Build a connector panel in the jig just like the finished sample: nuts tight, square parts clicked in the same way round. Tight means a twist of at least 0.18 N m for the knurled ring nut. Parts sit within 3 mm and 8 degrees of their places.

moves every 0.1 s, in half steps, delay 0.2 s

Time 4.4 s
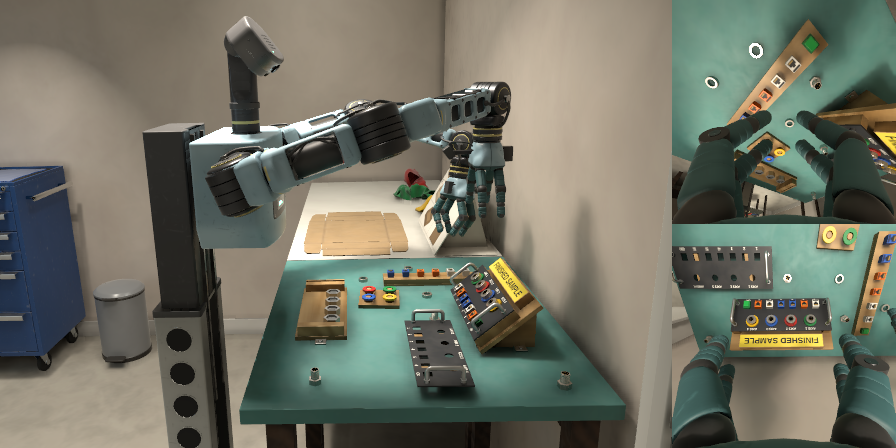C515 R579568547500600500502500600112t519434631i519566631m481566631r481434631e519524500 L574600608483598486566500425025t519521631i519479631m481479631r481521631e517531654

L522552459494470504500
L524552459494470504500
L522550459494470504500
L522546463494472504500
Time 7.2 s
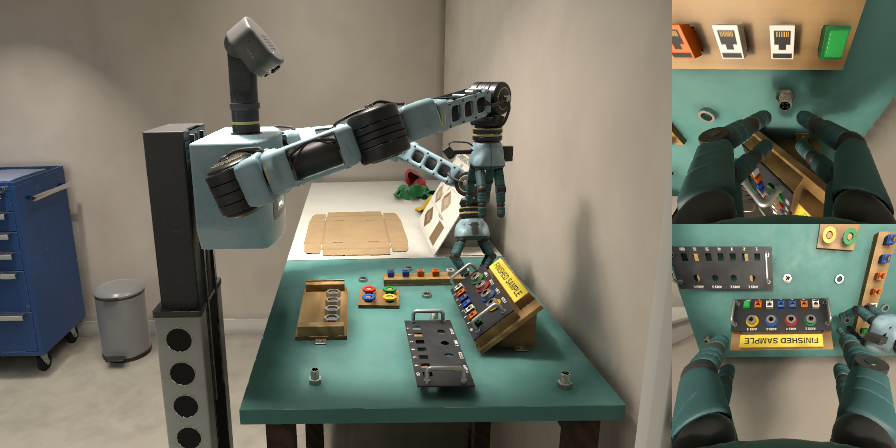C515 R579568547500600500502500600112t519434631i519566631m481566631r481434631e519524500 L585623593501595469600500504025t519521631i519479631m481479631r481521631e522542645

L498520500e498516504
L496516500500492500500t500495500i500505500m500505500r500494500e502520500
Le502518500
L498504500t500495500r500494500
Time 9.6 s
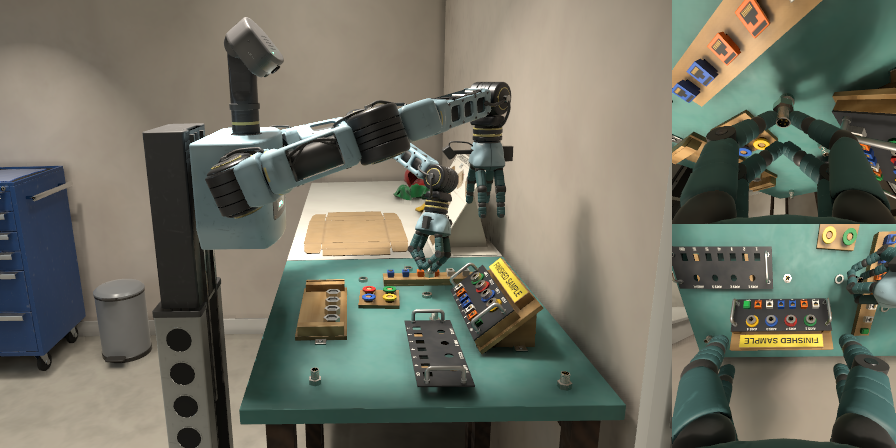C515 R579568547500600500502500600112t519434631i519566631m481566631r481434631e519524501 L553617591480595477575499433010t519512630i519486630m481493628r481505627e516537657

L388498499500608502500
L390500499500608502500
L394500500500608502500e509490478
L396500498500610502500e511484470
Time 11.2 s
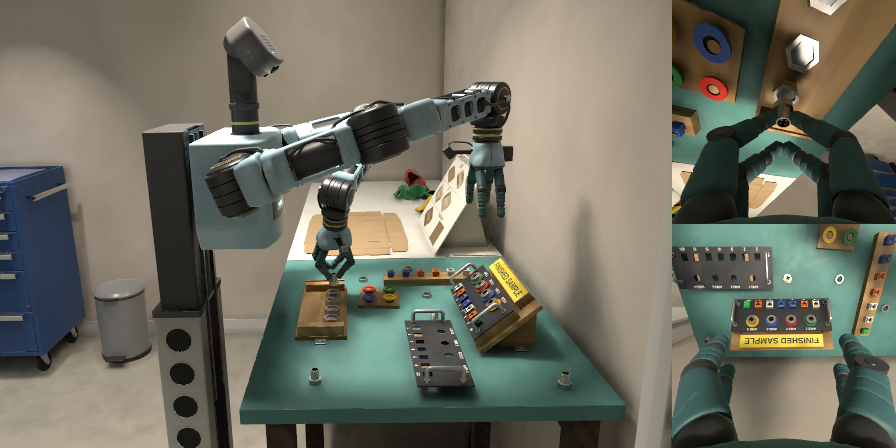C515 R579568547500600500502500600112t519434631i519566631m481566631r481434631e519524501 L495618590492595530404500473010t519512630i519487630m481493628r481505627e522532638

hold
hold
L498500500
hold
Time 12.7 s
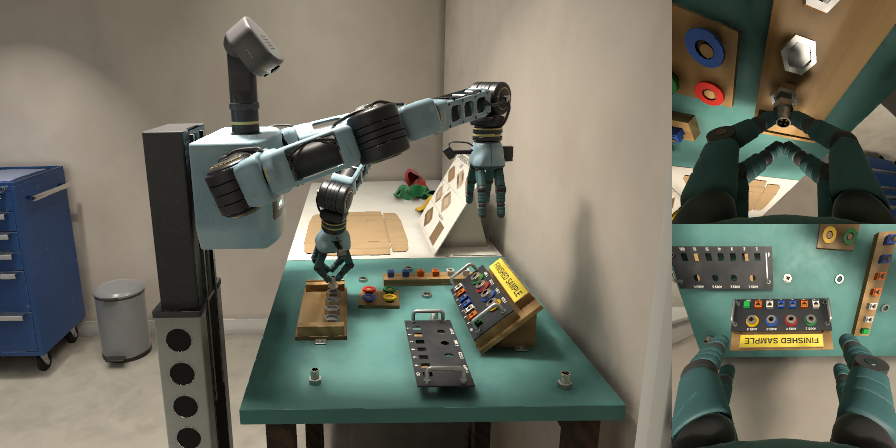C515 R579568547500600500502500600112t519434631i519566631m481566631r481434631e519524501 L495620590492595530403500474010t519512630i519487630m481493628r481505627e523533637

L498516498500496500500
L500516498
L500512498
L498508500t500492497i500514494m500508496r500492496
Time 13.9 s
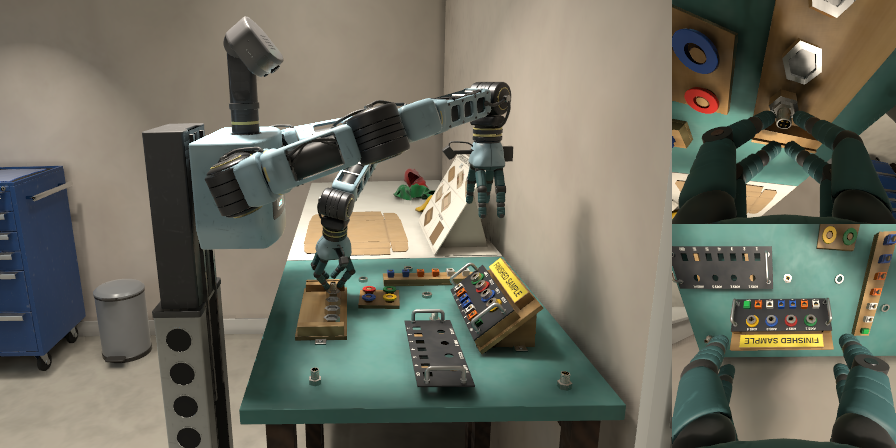C515 R579568547500600500502500600112t519434631i519566631m481566631r481434631e519524501 L495624589491595530404500472020t519518631i519482630m481488628r481510628e523535636

Li500500501
Lm500498501
hold
hold
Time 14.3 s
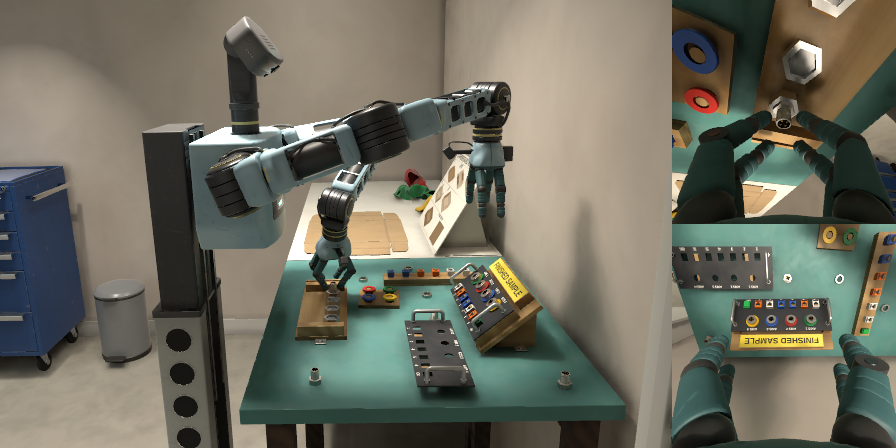C515 R579568547500600500502500600112t519434631i519566631m481566631r481434631e519524501 L495624589491595530404500472024t519520631i519480631m481481631r481519631e523535636

R496496500 L500490502m500499500
R498490500t500506500i500494500m500494500r500506500 L502478504
R498482498t500512500i500488500m500488500r500512500 L506456508498500500500
R498478496t500512500 L513438517496500498500
R501482488500500498500t500511500i500489500m500489500r500511500 L529428533492500498500
R503492478500502496500t500511500i500489500m500489500r500511500 L546430552490500496500
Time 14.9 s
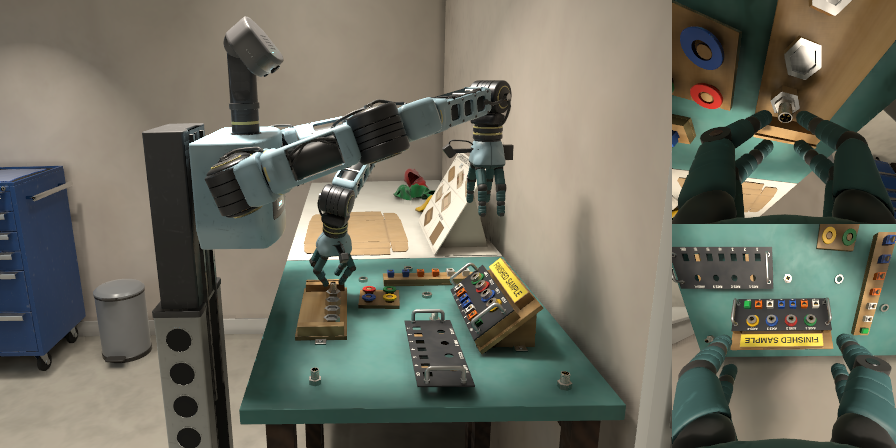C515 R579567547500600500502500600104t519440632i519561632m481561632r481439632e519524501 L496621590491595529404500472024t519520631i519480631m481480631r481519631e523534638

R510512464500504494500t500511500i500489500m500489500r500511500 L565446577486500495500
R514532453500504494500t500511500i500489500m500489500r500511500 L578466599484500495500
R518546441498504492500t500511500i500490500m500490500r500510500 L583484624482500495500
R521554435498504492500t500511500i500489500m500489500r500511500 L580494641480500493500e359536662
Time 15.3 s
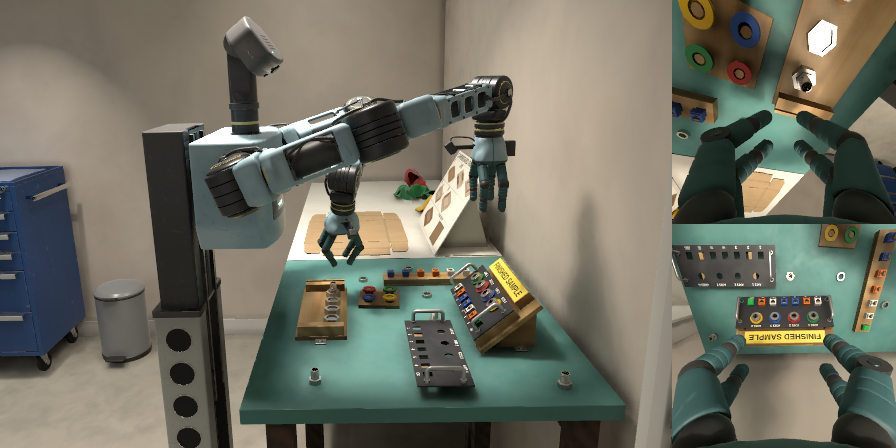C515 R580565544502600500502500600077t519454631i519548632m481548632r481452632e518523499 L503610597493597524404500472024t519520631i519480631m481480631r481519631e516528654

R521558433498506492500t500512500i500489500m500489500r500511500 L566500655480500493500
R521558433500506492500t500512500i500489500m500489500r500511500 L546502656480500491500
R519558431500506490500t500511499i500488499m500488499r500512499e496520458 L522504643482500493500
R521558429498506490500t500506499i500489499m500489499r500511499 L505504622486500493500
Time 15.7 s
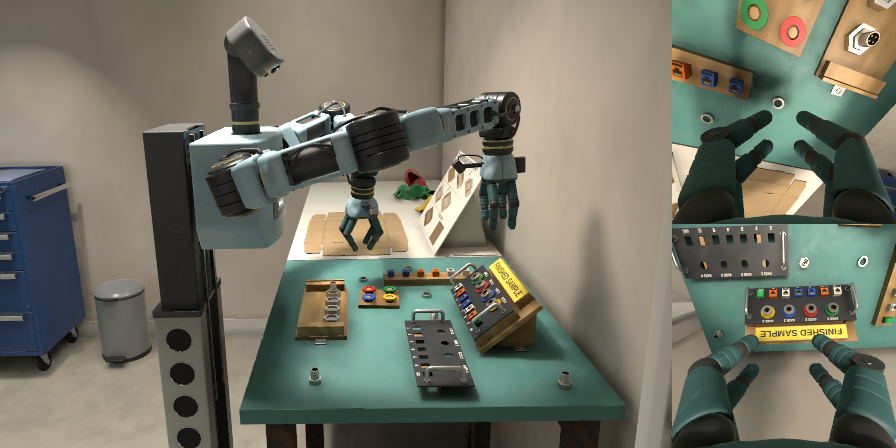C515 R584574534506600500505500600052t519468632i519536632m481536632r481464632e518527491 L516608618496599512404499472024t519520631i519480631m481480631r481519631e495532681

R521558429498506490500t500504500i500494500m500494500r500506500 L496504590490500496500
R521560429498506492500i500495500m500495500r500505500 L493502560494500496500
R521560431500506492500t500505499i500493498m500493498r500507498 L495502532
R521560429498506490500t500501500i500499500m500499500r500501500
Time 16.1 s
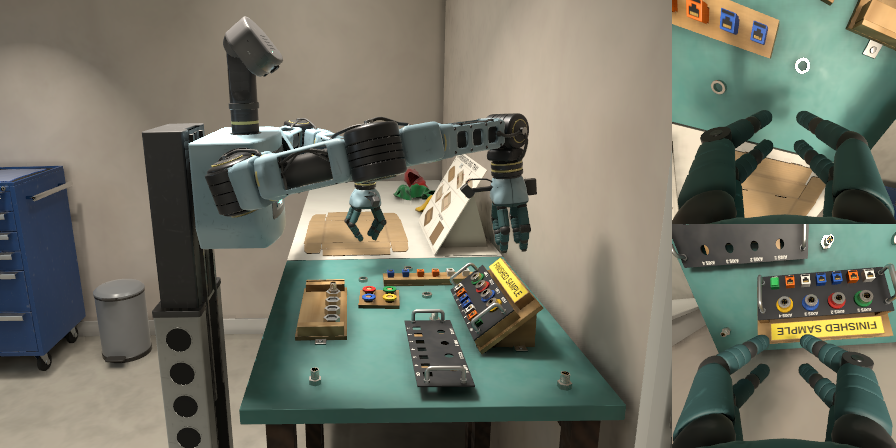C515 R588583523511599499508500600030t519478631i519524631m481524631r481476631e517530483 L519609639499600501404499472024t519520631i519480631m481480631r481519631e467546693

R521560429498506490500i500499500m500499500r500501500
R521558431498504490500i500501501m500501501r500499501
R521558431498504490500t500499500
R521558431498506490500
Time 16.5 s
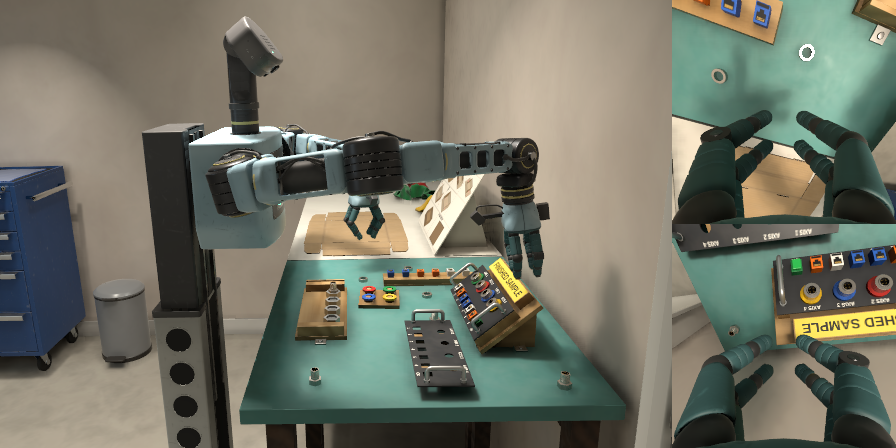C515 R592593512515599498512500599024t519480631i519520631m481520631r481480631e515535478 L519609643500600500404500472024t519520631i519480631m481480631r481519631e462550694

R521558431498506490500e493522484
R521558431498506490500
R521556431498506490500
R521556431498504490500
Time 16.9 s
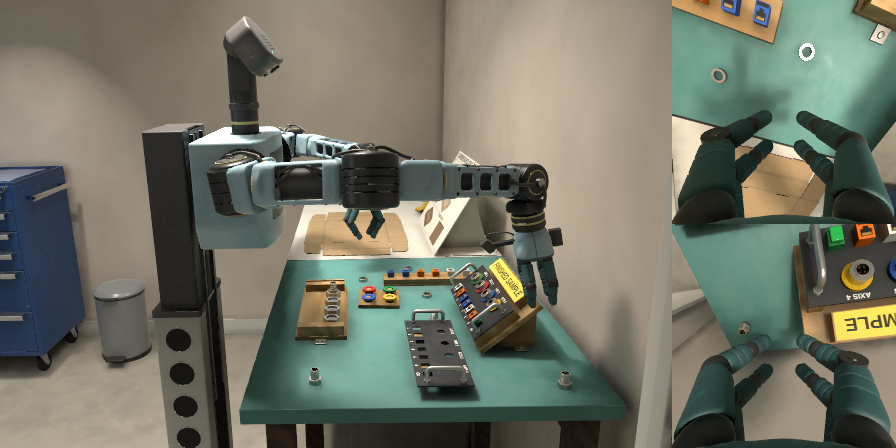C515 R596603501520598497515500599025t519479631i519521631m481521631r481479631e514540474 L518609643500600500404500472024t519520631i519480631m481480631r481519631e462550694

R519558431498506490500
R519556433498506490500
R519552437498506492500
R516546445498504492500
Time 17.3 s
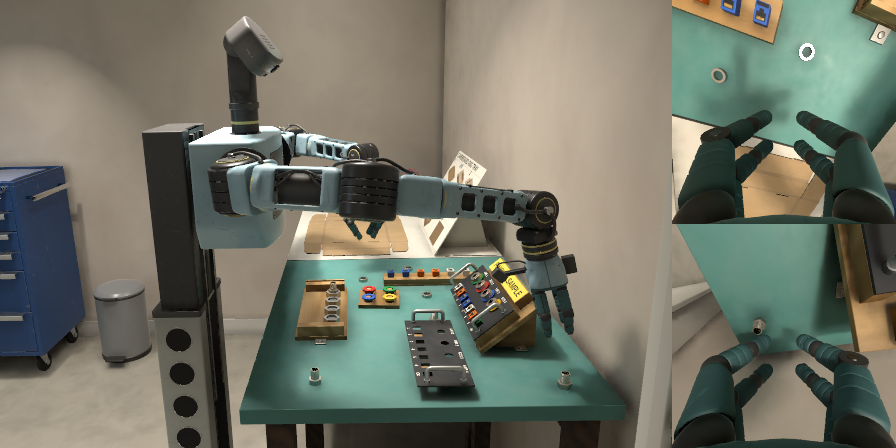C515 R600612490525597496517500598025t519479631i519521631m481521631r481479631e513545472 L518609643500600500404500472024t519520631i519480631m481480631r481519631e462549694

R512536458
R507524470498502494500
R503512482
hold
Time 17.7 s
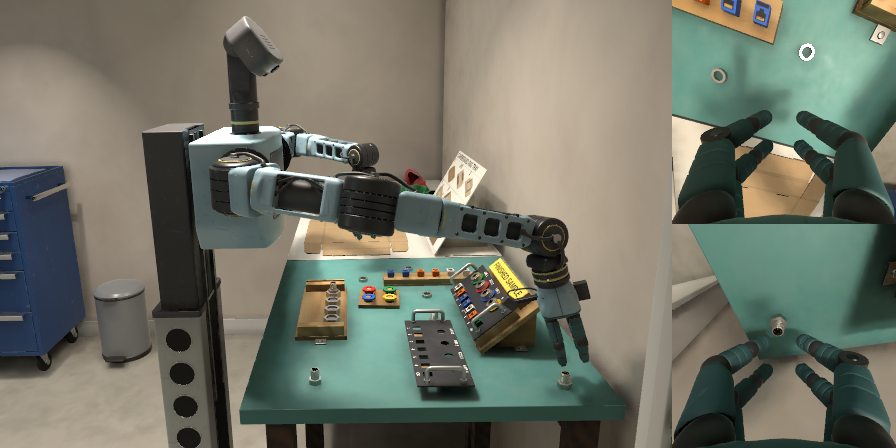C515 R603621480529596495520500598025t519479631i519521631m481521631r481479631e513550472 L518609643500600500404500472024t519520631i519480631m481480631r481519631e462549694

hold
hold
hold
hold
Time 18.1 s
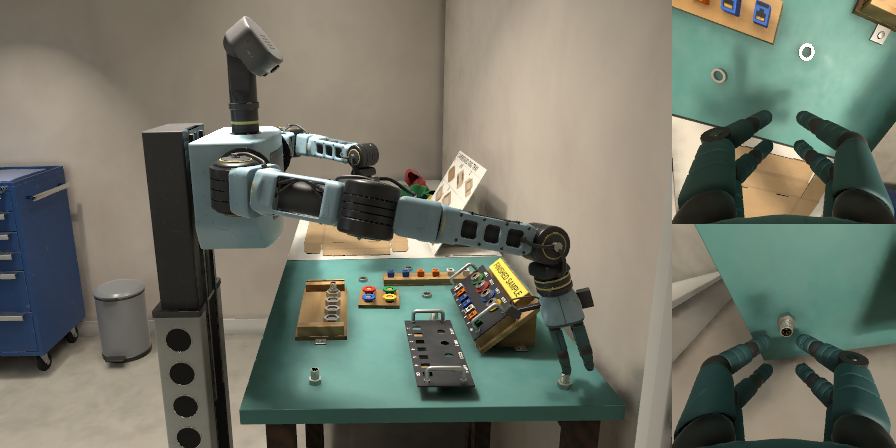C515 R604622478530595494521500598025t519479631i519521631m481521631r481479631e513551472 L518609643500600500404500472024t519520631i519480631m481480631r481519631e462549694

hold
R496498502
hold
hold
R496498500
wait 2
R498502502500492500500
R500508504500482500500
R502516506500468500500
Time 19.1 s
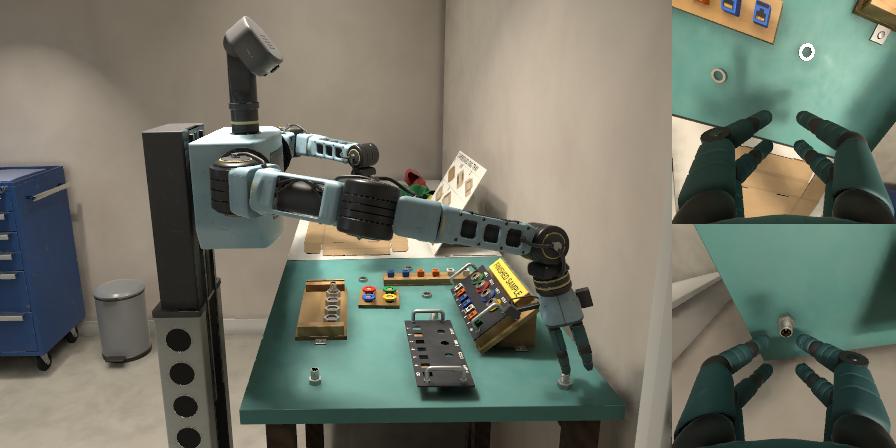C515 R604622478530595494520500598025t519479631i519521631m481521631r481479631e513551472 L518609643500600500404500472024t519520631i519480631m481480631r481519631e462549694

R504522506500460500500
R504526504500464500500
R502526504500474500500
R498520502
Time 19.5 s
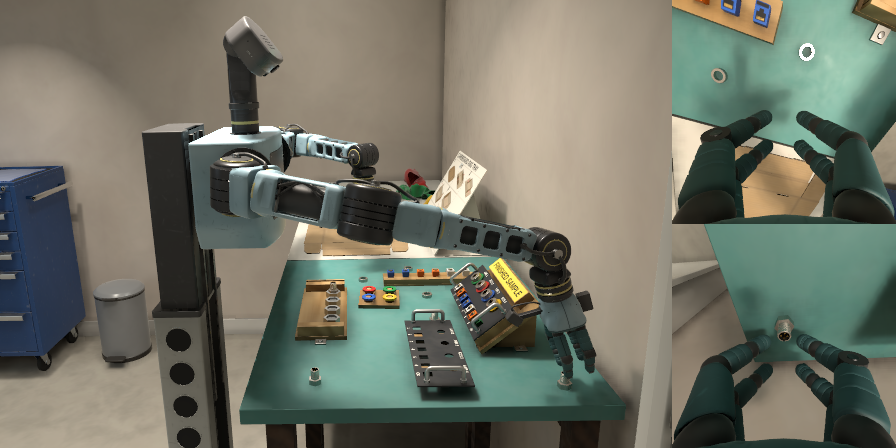C515 R605625479530595499503500600025t519479631i519521631m481521631r481479631e513553473 L518609643500600500404500472024t519520631i519480631m481480631r481519631e462549694

R498514502500494498500t500505500i500495500m500495500r500505500
hold
Ri500495500m500495500r500505500
Rt500505500i500495500m500495500r500505500
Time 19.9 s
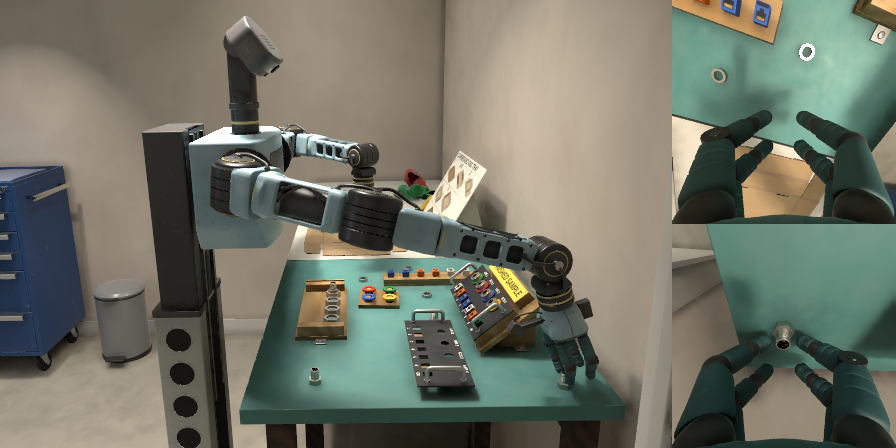C515 R605628480531595502495500600021t519481631i519519631m481519631r481481631e514556474 L518609643500600500404500472024t519520631i519480631m481480631r481519631e462549694

R496500500t500505500i500495500m500495500r500505500
Rt500503499i500494498m500494498r500506498
Rt500507497i500487495m500489495r500511495
Rt500511495i500481491m500483492r500517492
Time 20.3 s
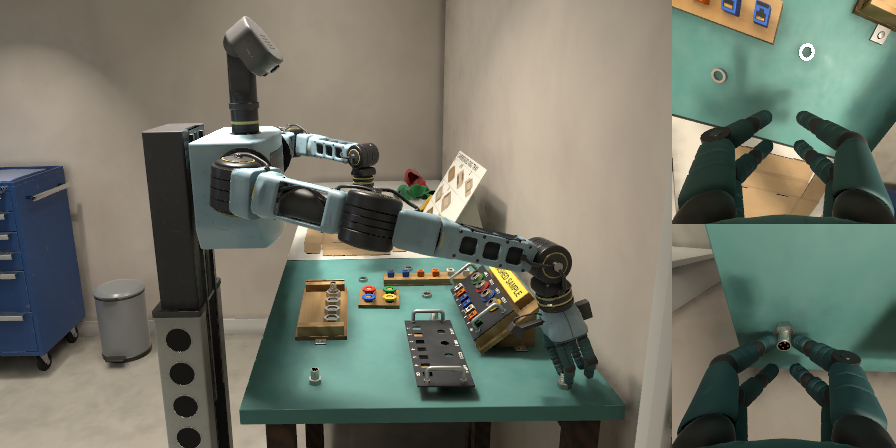C515 R605629480531595502495500600013t519486631i519515632m481513631r481487631e514556474 L518609643500600500404500472024t519520631i519480631m481480631r481519631e462549694

Rt500511495m500486493r500514493
R496492502500498500500t500513495i500481491m500488495r500512495
R490482506500494500500
R475464515500484500500t500510496i500484493m500492496r500508496e485472469
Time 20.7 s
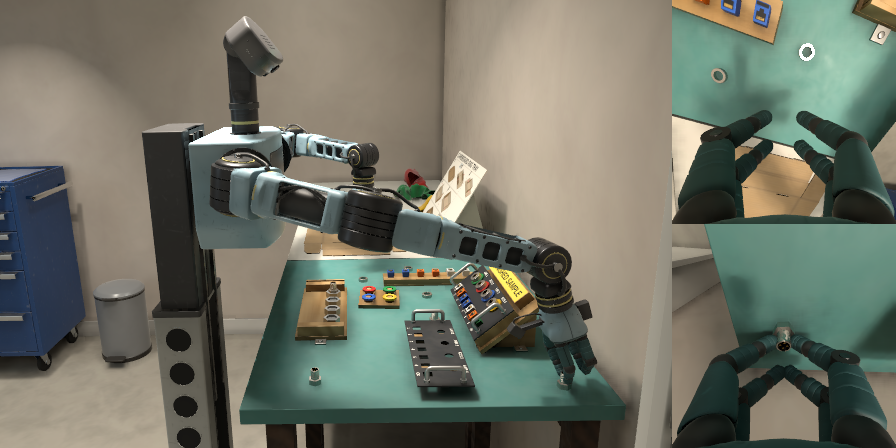C515 R605629480531595502495500600010t519487630i519513631m481506628r481494628e514556474 L518609643500600500404500472024t519520631i519480631m481480631r481519631e462549694

R459446526500474500500t500506498i500489496m500497499r500503499e472460451
R434428543500458500500i500490496m500498499r500502499e457450434 Le504498500
R413416558502444500500i500488495m500496498r500504498
R393418572502430502500t500509497i500486494m500494497r500506497
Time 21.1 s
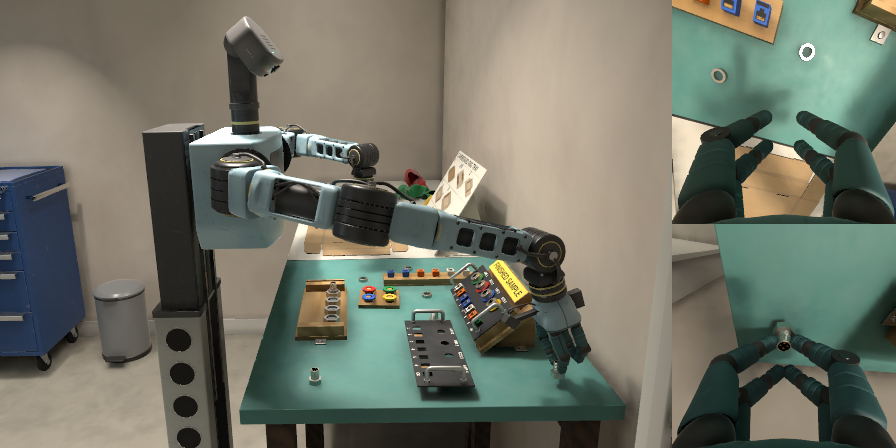C515 R601623483531595504485501599010t519487631i519513631m481506629r481494629e511552469 L519609643500600500404500472024t519520631i519480631m481480631r481519631e462550694

R379430581502420502500t500510496i500484493m500492496r500508496
R366450588500412502500t500511495i500483492m500490495r500510495
R358470592500406502500t500512495i500481491m500489494r500511494e444490456
R352484596500402502500e453494466
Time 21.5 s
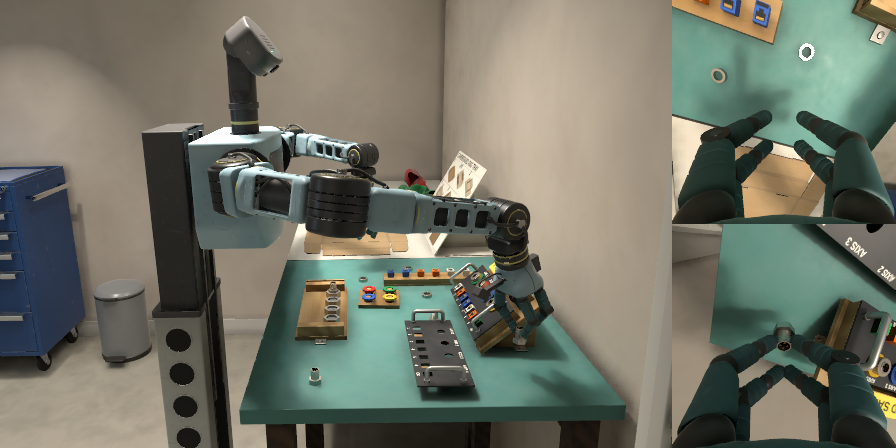C515 R584611495527595515449501586010t519487631i519513631m481506628r481494628e501545457 L518609643500600500404500472024t519520631i519480631m481480631r481519631e462549694

R348494596502402504500e459496472
R346496596502400504500i500480491
R346498596502400504500
R344498594502400502500
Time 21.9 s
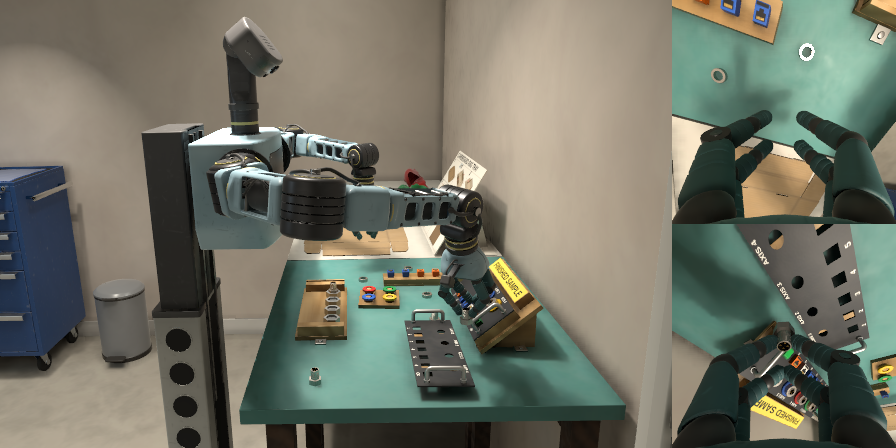C515 R561608510516595526413501549010t519487630i519513631m481506628r481494628e492544450 L518609643500600500404500472024t519520631i519480631m481480631r481519631e462550694

R344500592502400502500
R344500590500400502500e514498507
R346500588500400502500e531496519
R348502584500402504500e547494532
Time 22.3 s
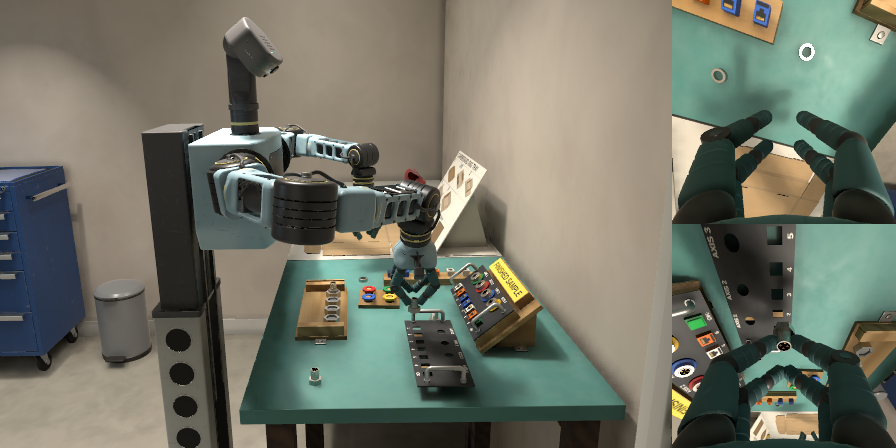C515 R536608525500595530400501495010t519487630i519513631m481506628r481494628e489545448 L518609643500600500404500472024t519520631i519480631m481480631r481519631e462550694

R353508580502406504500
R365518572502412502500
R379530565502420502500
R400542552502434502500
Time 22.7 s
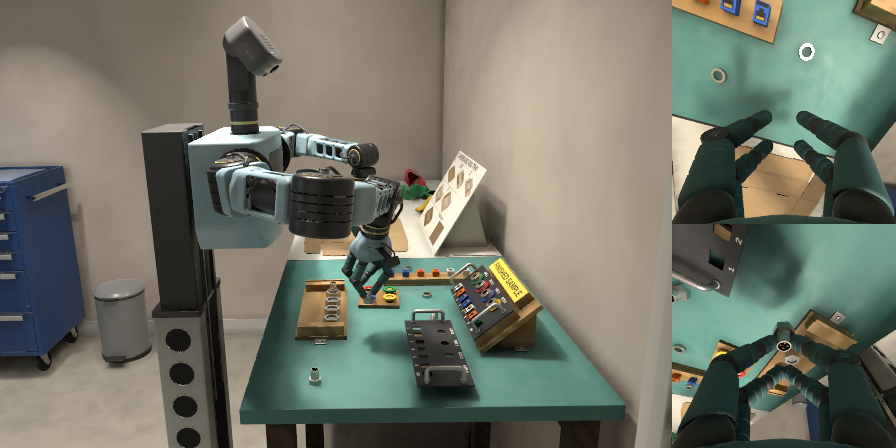C515 R511609539484595525417500445010t519487630i519513631m481506628r481494628e495544452 L518609643500600500404500472024t519520631i519480631m481480631r481519631e462549694

R422548541502448502500
R445544528502464502500e540518548
R463536518502478500500e527512533
R478526509500488500500e515512517
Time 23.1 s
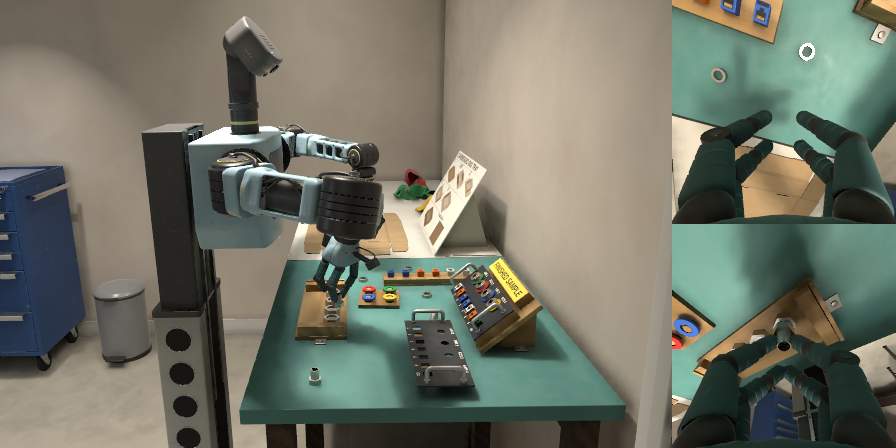C515 R496616547475595518442500419010t519487630i519513631m481506628r481494628e506547462 L518609643500600500404500472024t519520631i519480631m481480631r481519631e462549694

R488518503e508510508
R494512500t500508497i500486494m500494497r500506497
R498508498t500504499i500491497m500499500r500501500
hold
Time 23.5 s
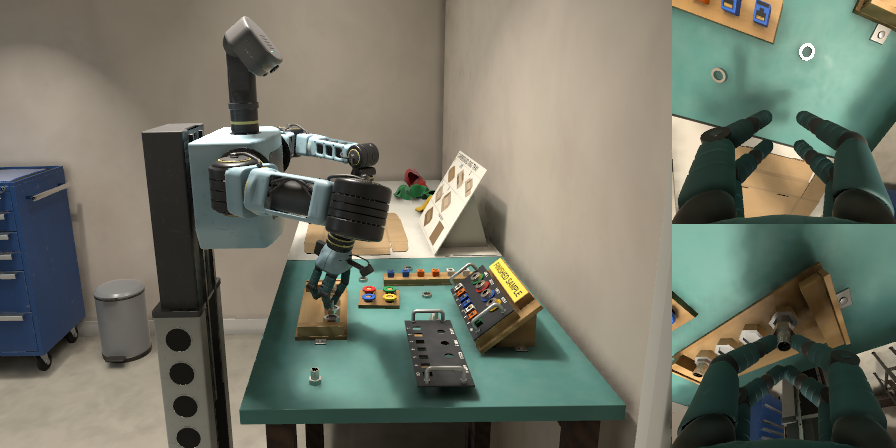C515 R492620549473595516448500415010t519487630i519513631m481506628r481494628e509550466 L518609643500600500404500472024t519520631i519480631m481480631r481519631e462549694

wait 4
Ri500492497m500499499r500501499
R498500498
hold
hold
R500502498
R500506498
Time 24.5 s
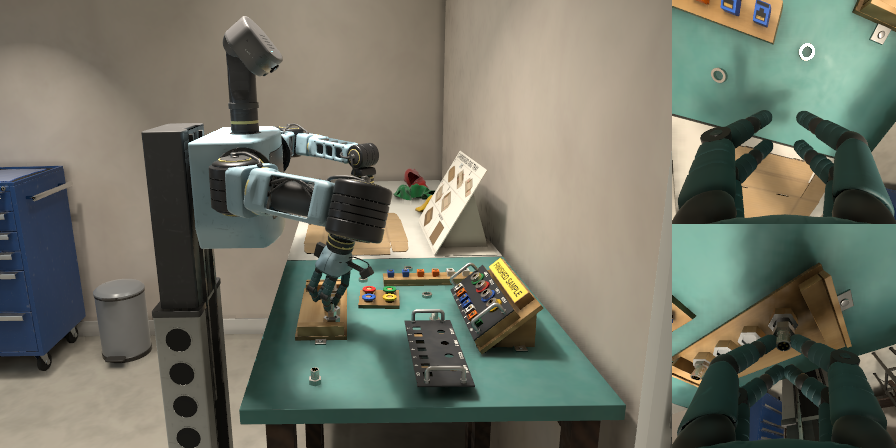C515 R492621549473595516448500415011t519486631i519514631m481507629r481493629e509550466 L518609643500600500404500472024t519520631i519480631m481480631r481519631e462549694

R500510498
R500514498t500506498i500491496m500498499r500502499
R500514498
Rt500504499i500493498
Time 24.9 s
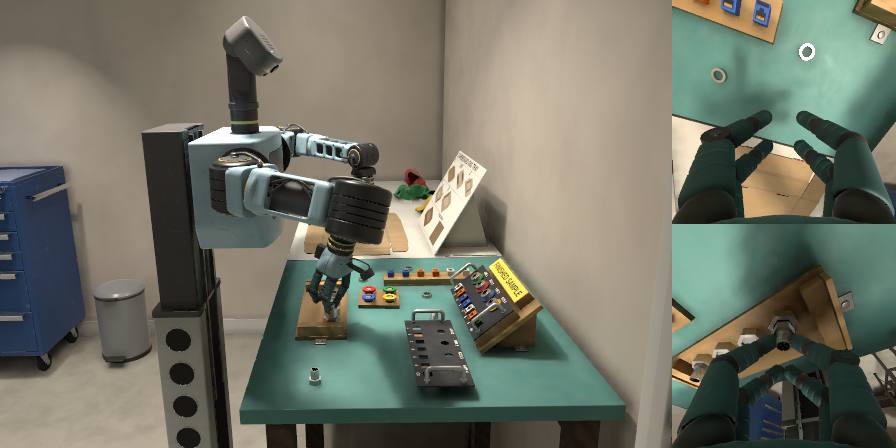C515 R493622549473595516448500415011t519486631i519514631m481507628r481493628e509550466 L518609643500600500404500472024t519520631i519480631m481480631r481519631e462549694

R498506500t500501500i500498500m500499500r500501500
Rt500499500i500501500m500501500r500499500
Rt500497500i500503500m500504500r500496500
Rt500495499i500505499m500506500r500494500
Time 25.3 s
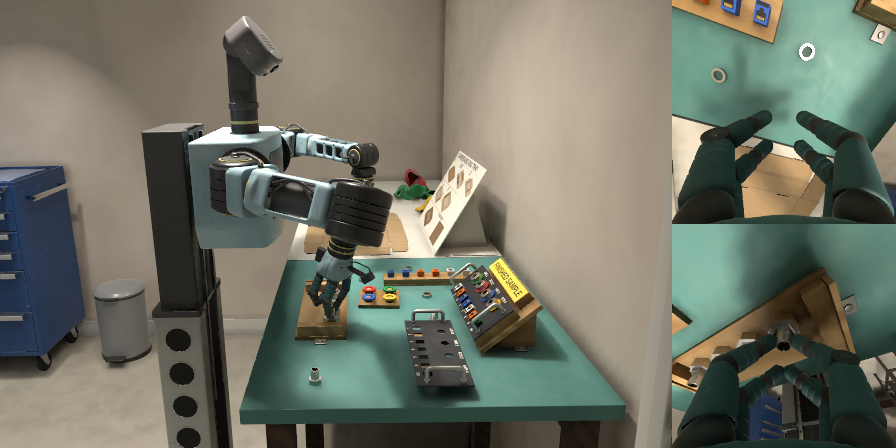C515 R493624549473595516448500415012t519486631i519514631m481507629r481493629e509551466 L518609643500600500404500472024t519520631i519480631m481480631r481519631e462549694

Rt500494500i500506500m500509502r500491502
Rt500496500i500504500m500509502r500491502
Ri500502500m500507502r500493502
hold
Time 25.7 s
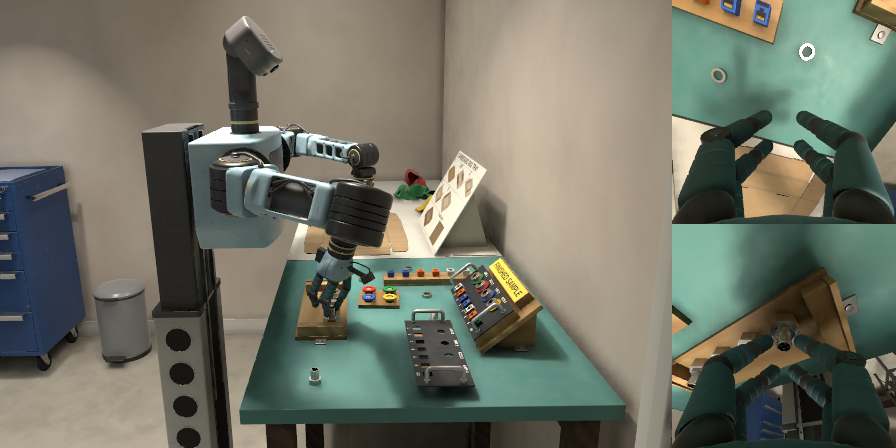C515 R493624549473595516448500415022t519480631i519519631m481514629r481486629e509552467 L518609643500600500404500472024t519520631i519480631m481480631r481519631e462549694

Rm500503501r500497501
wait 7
R498494498
R498486498
R498476498
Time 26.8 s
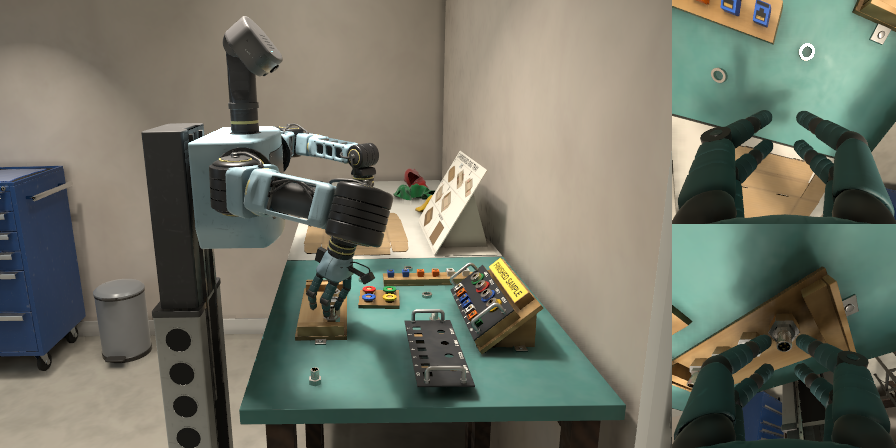C515 R493624549473595516448500415024t519480631i519520631m481520631r481480631e509552467 L518609643500600500404500472024t519520631i519480631m481480631r481519631e462549694

R498468498
R498468498
R498474500
hold
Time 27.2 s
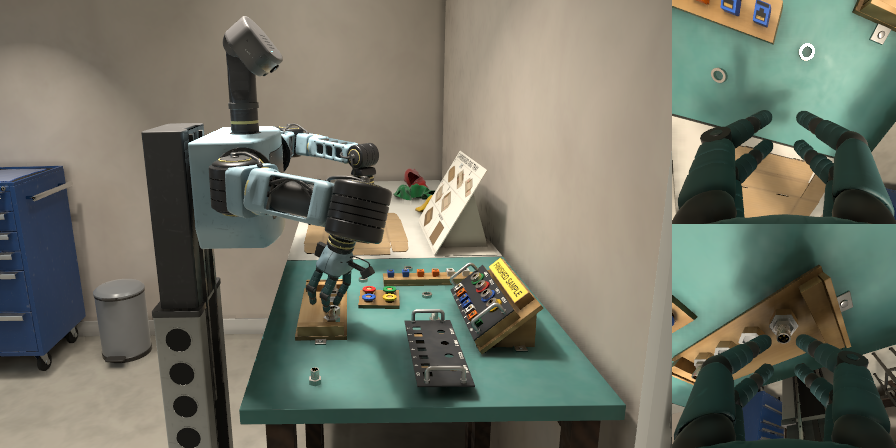C515 R493620549474595516448500415024t519480631i519520631m481520631r481480631e509550466 L518609643500600500404500472024t519520631i519480631m481480631r481519631e462549694

hold
R498496498
R498498498
hold
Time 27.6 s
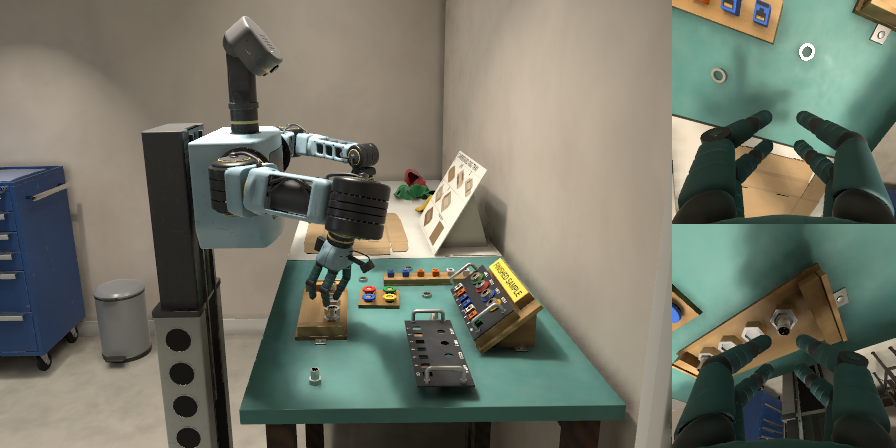C515 R493618549473595516448500415024t519480631i519520631m481520631r481480631e509549466 L518609643500600500404500472024t519520631i519480631m481480631r481519631e462549694

hold
B497502500
B487508500
B473517500
B462524500
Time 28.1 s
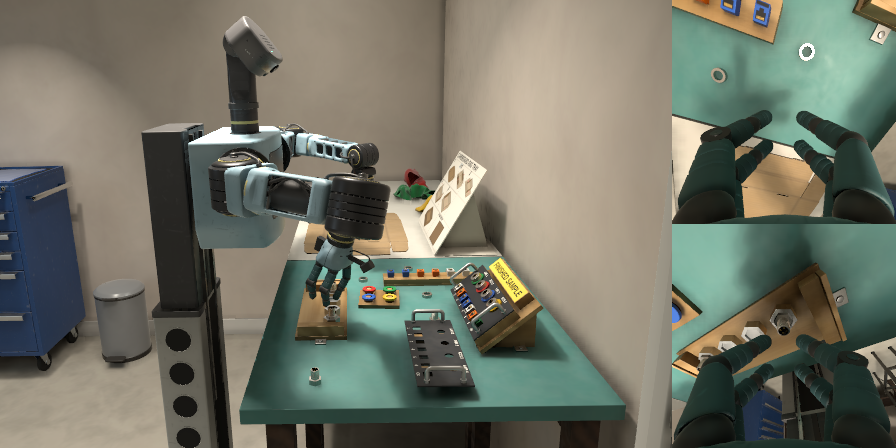C515 R493618549473595516448500415024t519480631i519520631m481520631r481480631e508549466 L518609643500600500404500472024t519520631i519480631m481480631r481519631e462549694

B456527500
B456528500
B461525500
B471518500
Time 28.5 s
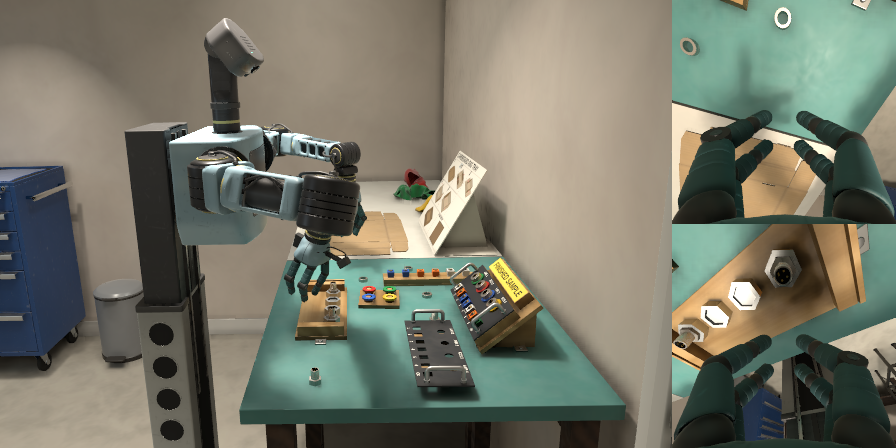C515 R477617558474595516448500415024t519480631i519520631m481520631r481480631e494549475 L503609652500600500404500472024t519520631i519480631m481480631r481519631e446550704

B484509500
R504502492502502500500
hold
hold
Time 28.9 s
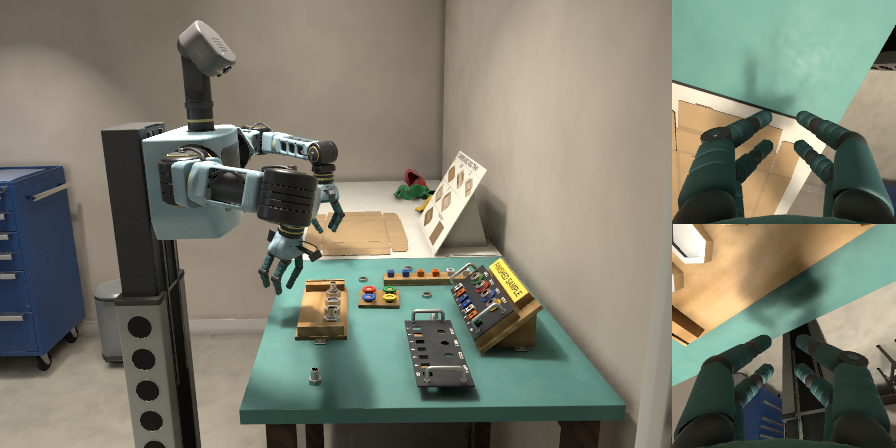C515 R464617567474595515448500415024t519480631i519520631m481520631r481480631e481549483 L490609661501600500404500472024t519520631i519480631m481480631r481519631e435549712

hold
hold
hold
hold
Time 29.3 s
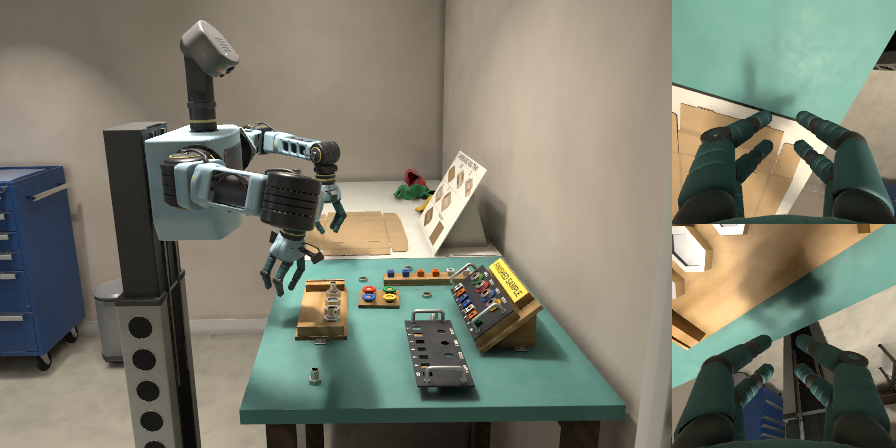C515 R466618566474595517447500415024t519480631i519520631m481520631r481480631e481549483 L491609660500600500404500472024t519520631i519480631m481480631r481519631e435549712

hold
R512500497500504498500
R526502495498508498500
R554502492496518494500
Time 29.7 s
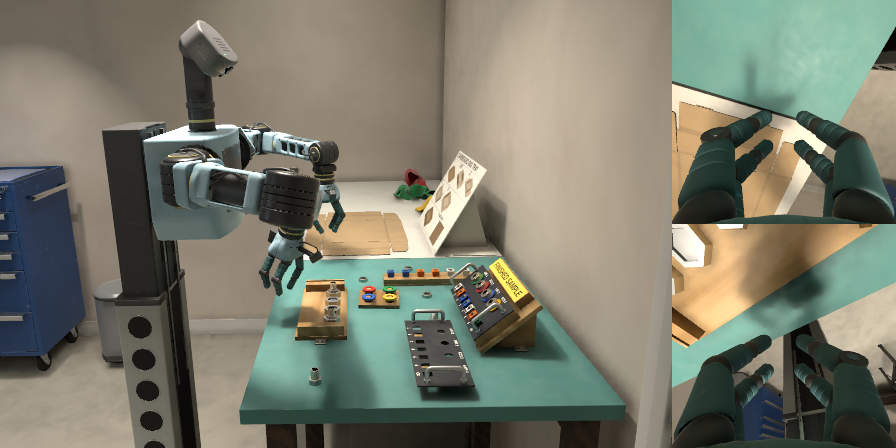C515 R465618567474595516447500415024t519480631i519520631m481520631r481480631e481549483 L491609660500600500404500472024t519520631i519480631m481480631r481519631e435549712

R581506487494526492500
R611508483492534490500
R633510480490540490500e504488502
R645508478490542490500
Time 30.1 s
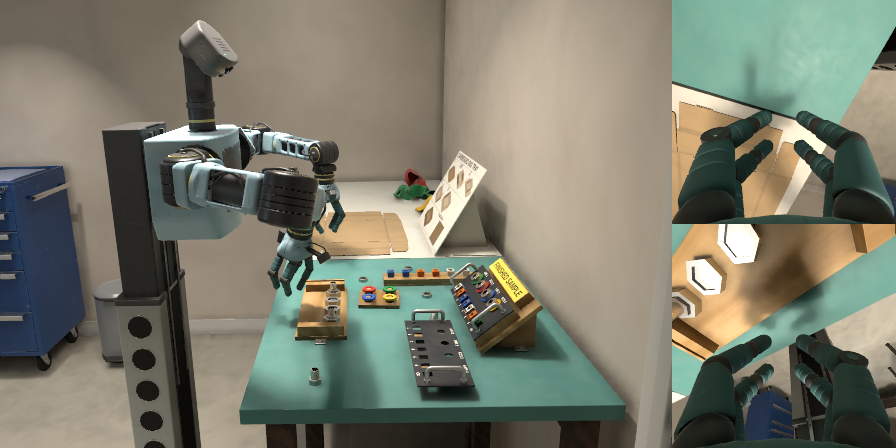C515 R473618566477596517441500420024t519480631i519520631m481520631r481480631e480548482 L491609660500600500404500472024t519520631i519480631m481480631r481519631e434549712

R649508478489544488500
R651508478487546487500
R651510478487546487500
R653510478486546489500e534498547
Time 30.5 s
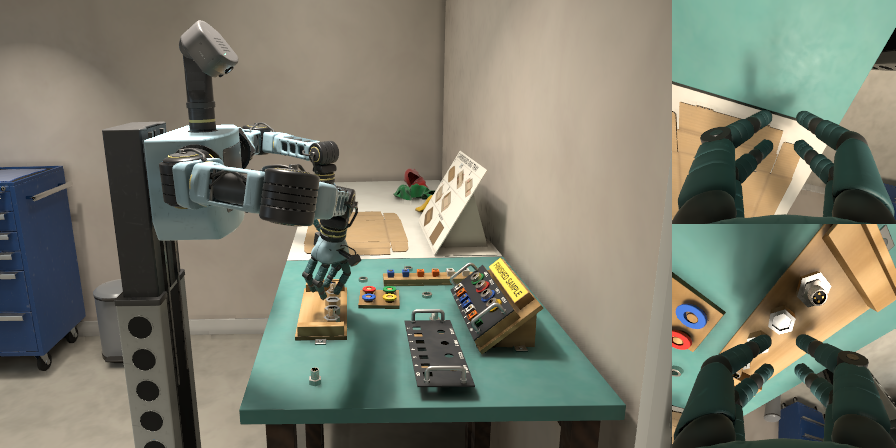C515 R495620563486598516424499435024t519480631i519520631m481520631r481480631e481547483 L491609660500600500404500472024t519520631i519480631m481480631r481519631e434549712

R653510478486546489500e538496556
R653508478484546491500
R653508478484546491500
R641506480486542491500
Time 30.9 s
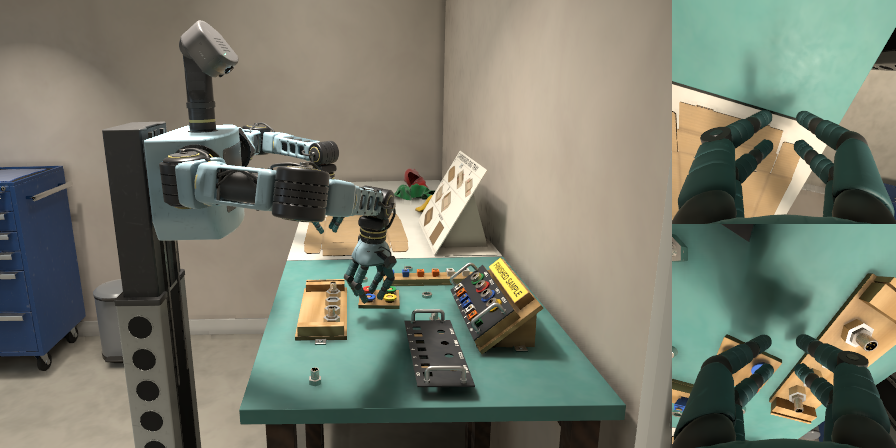C515 R521622559493599511410499456024t519480631i519520631m481520631r481480631e486547490 L491609660500600500404500472024t519520631i519480631m481480631r481519631e434549712

R625506481486536493500
R595506484490528494500
R567504489492520496500
R536500494
